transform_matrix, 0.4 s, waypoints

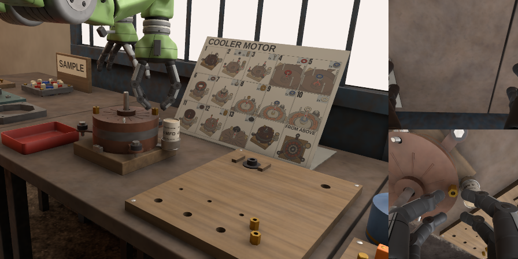R 419 -4 113, -7 -15 -99, 90 -43 0, 21, tips 18 -19 146, 18 19 147, -18 18 146, -18 -18 146. L 483 328 125, 0 0 -100, -31 95 0, 126, tips 19 86 139, 18 -86 139, -18 -86 139, -18 87 139. Base. Camera 40 -710 307, 54 78 -30, 83 -55 6
right matrix: 0.424 0.903 -0.070 0.419 0.890 -0.430 -0.151 -0.004 -0.166 0.002 -0.986 0.113; gripper: 0.021; thumb: 0.018 -0.019 0.146; index: 0.018 0.019 0.147; middle: -0.018 0.018 0.146; ring: -0.018 -0.018 0.146
left matrix: -0.950 -0.312 -0.001 0.483 -0.312 0.950 0.001 0.328 0.001 0.001 -1.000 0.125; gripper: 0.126; thumb: 0.019 0.086 0.139; index: 0.018 -0.086 0.139; middle: -0.018 -0.086 0.139; ring: -0.018 0.087 0.139
base: 0.000 0.000 0.000

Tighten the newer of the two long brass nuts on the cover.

right matrix: -0.447 0.891 0.083 0.433 0.879 0.454 -0.147 -0.005 -0.169 0.008 -0.986 0.114; gripper: 0.022; index: 0.018 0.018 0.146
left matrix: -0.950 -0.313 -0.001 0.483 -0.313 0.950 0.001 0.328 0.001 0.002 -1.000 0.125; thumb: 0.019 0.087 0.139; index: 0.018 -0.087 0.139; middle: -0.018 -0.085 0.140
